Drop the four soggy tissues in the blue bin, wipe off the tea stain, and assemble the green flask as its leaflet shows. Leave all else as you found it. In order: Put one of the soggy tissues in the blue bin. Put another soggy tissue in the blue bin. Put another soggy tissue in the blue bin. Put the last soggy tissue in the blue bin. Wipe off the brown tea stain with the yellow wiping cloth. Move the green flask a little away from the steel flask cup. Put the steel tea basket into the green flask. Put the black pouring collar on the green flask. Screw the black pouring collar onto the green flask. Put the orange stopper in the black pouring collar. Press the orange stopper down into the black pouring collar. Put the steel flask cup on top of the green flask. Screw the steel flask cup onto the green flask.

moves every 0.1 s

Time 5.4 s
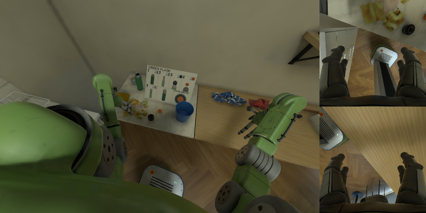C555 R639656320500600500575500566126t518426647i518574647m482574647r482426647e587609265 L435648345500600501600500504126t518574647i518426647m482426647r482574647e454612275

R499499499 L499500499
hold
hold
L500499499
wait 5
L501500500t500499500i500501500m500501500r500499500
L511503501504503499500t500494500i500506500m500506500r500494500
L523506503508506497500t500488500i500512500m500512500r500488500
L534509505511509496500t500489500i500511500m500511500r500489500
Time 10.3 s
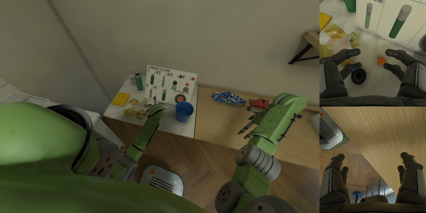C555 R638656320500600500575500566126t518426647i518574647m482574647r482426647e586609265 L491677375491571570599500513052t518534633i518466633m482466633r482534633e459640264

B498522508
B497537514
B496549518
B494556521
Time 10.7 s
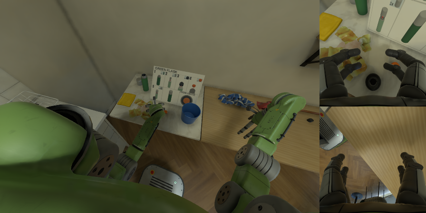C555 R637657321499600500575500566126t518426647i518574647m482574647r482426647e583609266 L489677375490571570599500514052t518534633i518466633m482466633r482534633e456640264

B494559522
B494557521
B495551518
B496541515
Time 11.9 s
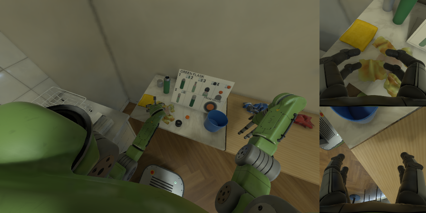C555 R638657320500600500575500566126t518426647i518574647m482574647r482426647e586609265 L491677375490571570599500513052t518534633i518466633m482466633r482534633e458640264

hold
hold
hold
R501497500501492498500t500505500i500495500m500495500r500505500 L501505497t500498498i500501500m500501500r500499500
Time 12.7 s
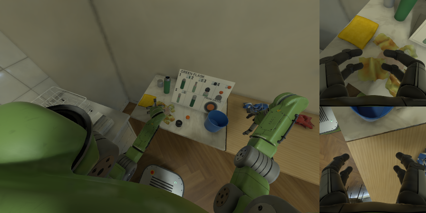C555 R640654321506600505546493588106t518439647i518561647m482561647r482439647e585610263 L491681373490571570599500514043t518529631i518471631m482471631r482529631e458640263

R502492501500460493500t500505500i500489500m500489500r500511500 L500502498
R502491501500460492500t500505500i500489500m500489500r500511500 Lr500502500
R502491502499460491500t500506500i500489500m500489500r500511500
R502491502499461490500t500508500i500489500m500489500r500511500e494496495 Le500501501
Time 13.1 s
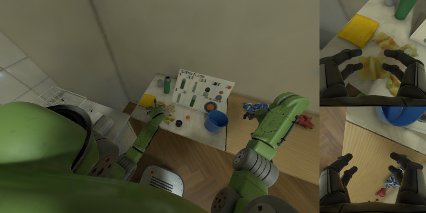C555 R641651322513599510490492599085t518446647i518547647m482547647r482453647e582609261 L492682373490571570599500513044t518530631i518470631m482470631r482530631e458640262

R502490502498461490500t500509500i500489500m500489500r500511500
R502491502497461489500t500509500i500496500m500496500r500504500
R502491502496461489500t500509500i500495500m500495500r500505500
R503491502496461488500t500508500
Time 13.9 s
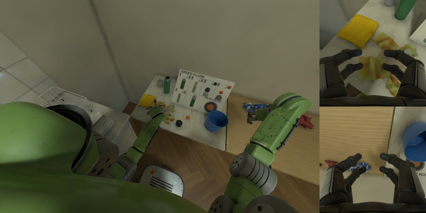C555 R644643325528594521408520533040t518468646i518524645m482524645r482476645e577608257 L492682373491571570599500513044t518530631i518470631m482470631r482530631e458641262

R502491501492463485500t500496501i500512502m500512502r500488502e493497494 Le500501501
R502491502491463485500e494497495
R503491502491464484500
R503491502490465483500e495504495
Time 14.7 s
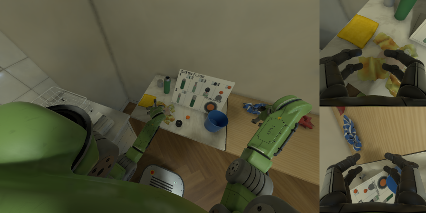C555 R647636327543584532446553434056t518464647i518536646m482535646r482465646e573610252 L492682373491571570599500513044t518530631i518470631m482470631r482530631e458641263

R502492502486467481500e496505496
R503491502486467480500
R503491502485468480500
R502492501484469480500e497506497 Le500499501
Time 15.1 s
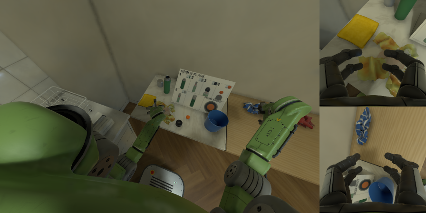C555 R649632328549579537498544410056t518464647i518536646m482535646r482465646e571610251 L492681373491571570599500513044t518530631i518470631m482470631r482530631e458641263

R501493501483469480500e497506497
R501493501483469480500e497502496
R502494501483471481500e496499497
R502494501486477483500e497501497
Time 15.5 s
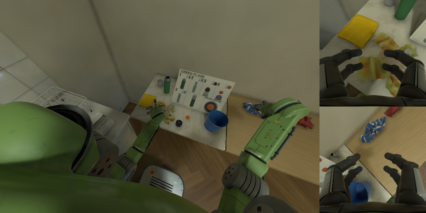C555 R650630329553574541546515413056t518464647i518536646m482535646r482465646e570612249 L492682373491571570599500513044t518530631i518470631m482470631r482530631e458640263

R501494501490483486500
R500496500495491492500
hold
hold
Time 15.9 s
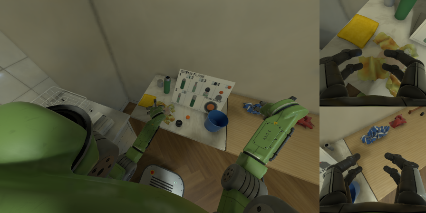C555 R651628330556571543560500420056t518464647i518536646m482535646r482465646e569612249 L492682373491571570599500513044t518530631i518470631m482470631r482530631e458640263

R500499500500500500500
hold
R499499499
L499501500
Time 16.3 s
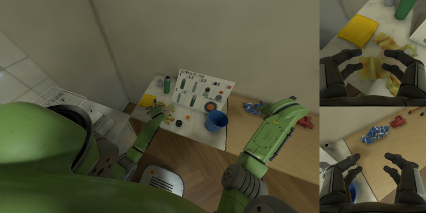C555 R651628330556571543561500420056t518464647i518536646m482535646r482465646e569612249 L492682373491571570599500513044t518530631i518470631m482470631r482530631e458640263

L499509501
L499519502
L499524502
L499524502
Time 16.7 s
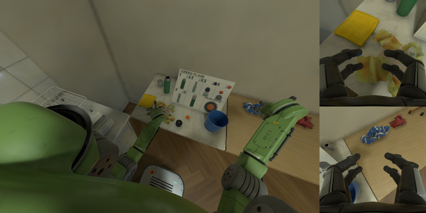C555 R651628330556571543560500420056t518464647i518536646m482535646r482465646e569612249 L492688374490571570599500514044t518530631i518470631m482470631r482530631e459641263

L499521501
L499517500
L500514500
L499512499
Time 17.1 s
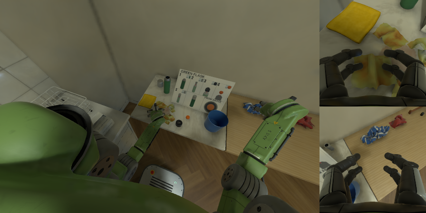C555 R651628330556571543560500420056t518464647i518536646m482535646r482465646e569612249 L491696375490571570599500514044t518530631i518470631m482470631r482530631e459642264

L500507499
hold
hold
hold
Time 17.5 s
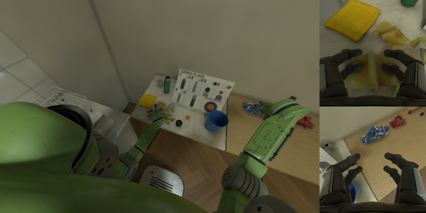C555 R651628330556571543560500420056t518464647i518536646m482535646r482465646e569612249 L492698375491570570599500513044t518530631i518470631m482470630r482529630e459642265

Lt500494500i500505500m500505500r500495500
hold
Lt500495500i500505500
Li500505500m500505500r500495500
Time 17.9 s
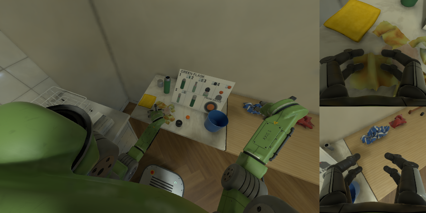C555 R651628330556571543560500420056t518464647i518536646m482535646r482465646e569612249 L492698375491571570599500513034t518524631i518475631m482472630r482526630e459642265

Lt500498500i500505500r500495500
Li500505500m500505500
Lt500498500i500505500m500505501r500495501
Lt500497500i500505500
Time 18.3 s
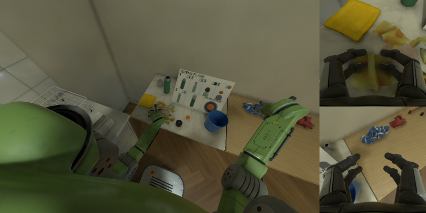C555 R651628330556571543560500420056t518464647i518536646m482535646r482465646e569612249 L492698375491571570599500513026t518522631i518481631m482476630r482521630e459642265

Lt500497500i500505500m500505500r500495500
Lt500497500i500505500m500505500r500495500
L498502499t500497500i500505500m500505500r500495500
Lt500496500i500505500m500505500r500495500
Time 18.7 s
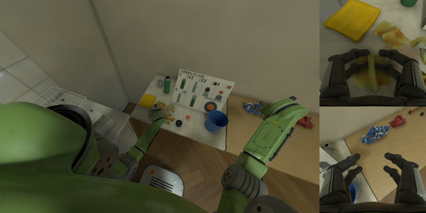C555 R651628330556571543560500420056t518464647i518536646m482535646r482465646e569612249 L492698375491571570599500513016t518519631i518486631m482481630r482516630e459642265

Lt500496500i500505500m500505500r500495500
Lt500496500i500505500m500505500r500495500
Lt500496500i500505500m500504501r500495501
Lt500496500i500505500m500504501r500495501
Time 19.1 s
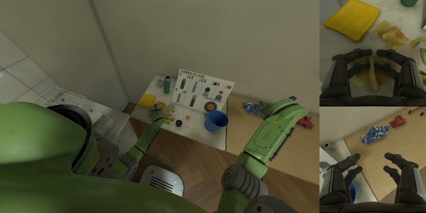C555 R651628330556571543560500420056t518464647i518536646m482535646r482465646e569612249 L492698375491571570599500513005t518513631i518492631m482486630r482511630e459642265

Lt500496500i500505500m500505500r500495500
Lt500496500i500505500m500505500r500495500
Lt500495500i500505500m500505500r500495500
Lt500495499m500505500r500495500
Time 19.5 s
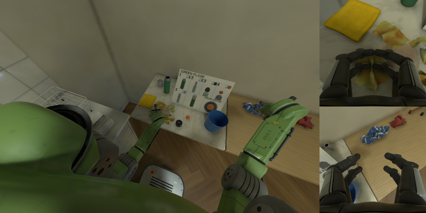C555 R651628330556571543560500420056t518464647i518536646m482535646r482465646e569612249 L492698375491571570599500513000t518509632i518497632m482490631r482506631e459642265

Lt500494499m500501500r500499500
Lt500494498r500500499
R499499500 L499498500t500494498
L499490499t500493498
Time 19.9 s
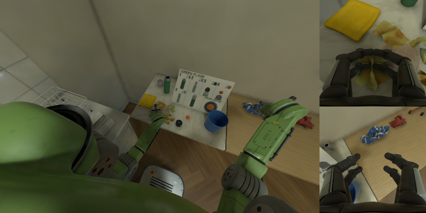C555 R651628330556571543560500420056t518464647i518536646m482535646r482465646e569612249 L492698375491571570599500513000t518507633i518495633m482491631r482507631e459642265

L500477499t500495498i500504497
L502465499t500493494i500512492m500508495r500492495
L513463499500501500500t500487489i500523483m500518488r500482488
L530469499500503500500t500481484i500530474m500526480r500474479
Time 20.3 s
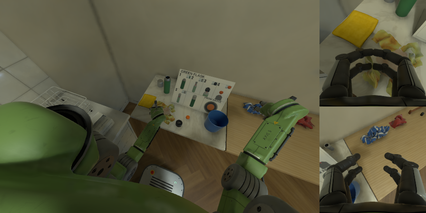C555 R651628330556571543560500420056t518464647i518536646m482535646r482465646e569612249 L494686374491571570599500513000t518505632i518495633m482491630r482506630e459641264

L545477498500505500500t500480483i500531472m500528478r500473477
L552483498500506500500i500531472
L554486498500506500500r500473478
L554487498500507500500m500527479
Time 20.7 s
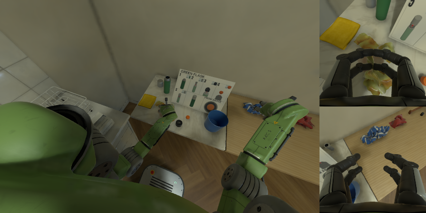C555 R651628330556571543560500420056t518464647i518536646m482535646r482465646e569612249 L514678374496570571600500505000t518505631i518496632m482492630r482506630e466639271

L554486497500507500500
L553486497499506500500
L553485496499507499500
L553485495500508499500
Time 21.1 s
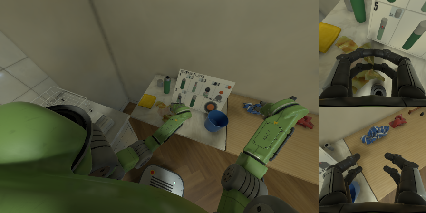C555 R651628330556571543560500420056t518464647i518536646m482535646r482465646e569612249 L537672373502571571600501496000t518505631i518496632m482492630r482506630e477636278

L553485493500509499500
L552485490500511500500
L551485487500512500500
L550484485500513499500
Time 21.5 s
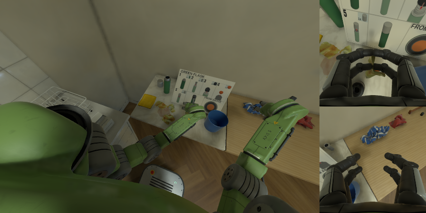C555 R651628330556571543560500420056t518464647i518536646m482535646r482465646e568612249 L559667369512570570598501482000t518505631i518496632m482492630r482506630e488631282

L549483483499514499500
L548483481499516499500
L547483479500517499500
L546483477500517499500
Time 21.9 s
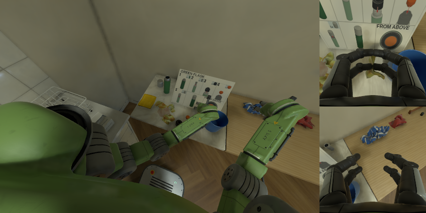C555 R651628330556571543560500420056t518464647i518536646m482535646r482465646e568612249 L580660361527571565592501462000t518505631i518496632m482492629r482506630e496627283

L546483476500518500500
L545483476500518500500
L542489478500517499500
L535500481500514499500
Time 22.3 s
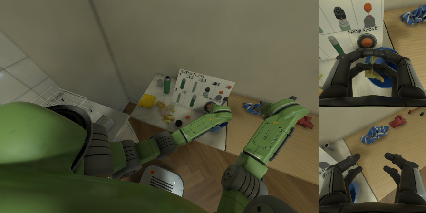C555 R651628330556571543560500420056t518464647i518536646m482535646r482465646e568612249 L600654352542571557580501440000t518505631i518496632m482492629r482506630e504621284

L524512486499510499500
L511519493499506499500
L502517498
L498509500
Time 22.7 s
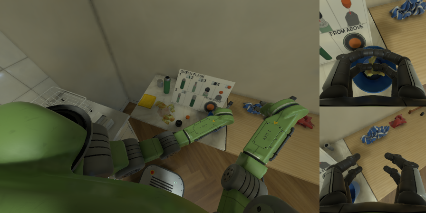C555 R650628330556571543560500420056t518464647i518536646m482535646r482465646e568612249 L607660348547571552574500433000t518505631i518496632m482492629r482506630e506621284

hold
hold
hold
hold
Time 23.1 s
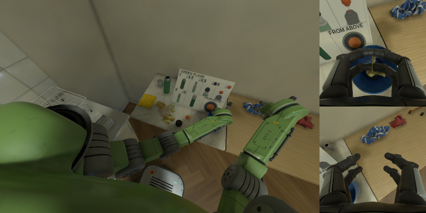C555 R650628330556571543560500420056t518464647i518536646m482535646r482465646e568612249 L607661348548571552574500433000t518505631i518496632m482492629r482506630e506622284

hold
L498498500
hold
hold
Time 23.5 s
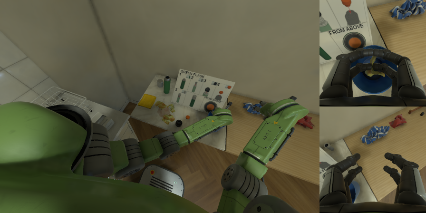C555 R650628330556571543560500420056t518464647i518536646m482535646r482465646e568612249 L607661348548571552574500433000t518505631i518496632m482492629r482506630e506622284

hold
hold
hold
hold
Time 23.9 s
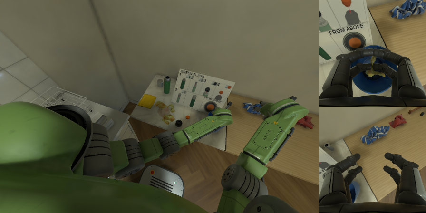C555 R650628330556571543560500420056t518464647i518536646m482535646r482465646e568612249 L607661348548571552574500433000t518505631i518496632m482492629r482506630e506622284

hold
hold
hold
hold
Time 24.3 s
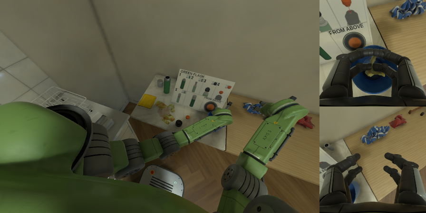C555 R650628330556571543560500420056t518464647i518536646m482535646r482465646e568612249 L607661348548571552574500433000t518505631i518496632m482492629r482506630e506622284

hold
hold
hold
hold
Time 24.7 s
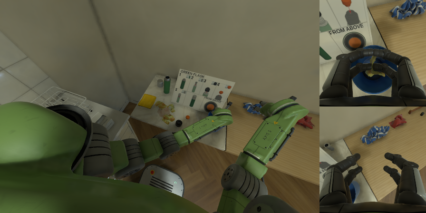C555 R650628330556571543560500420056t518464647i518536646m482535646r482465646e568612249 L607661348548571552574500433000t518505631i518496632m482492629r482506630e506622284

hold
hold
hold
hold
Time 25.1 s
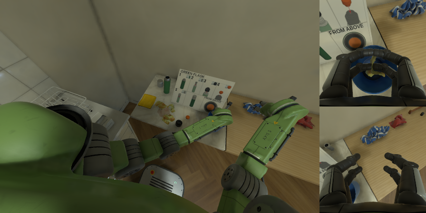C555 R650628330556571543560500420056t518464647i518536646m482535646r482465646e568612249 L607661348548571552574500433000t518505631i518496632m482492629r482506630e506622284

hold
hold
hold
Lt500485489i500526480m500522486r500477485
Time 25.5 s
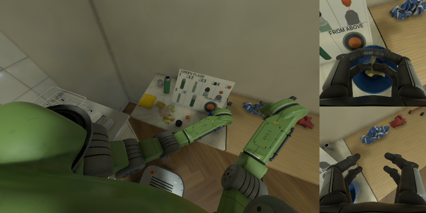C555 R650628330556571543560500420056t518464647i518536646m482535646r482465646e568612249 L607661348548571552574500433000t518505631i518496632m482492629r482506630e506622284

L499498499t500505507i500502503m500501506r500499506
Lt500532515i500473512m500476515r500526514
Lt500538514i500461512m500466513r500536513
Lt500531507i500462509m500464509r500538509
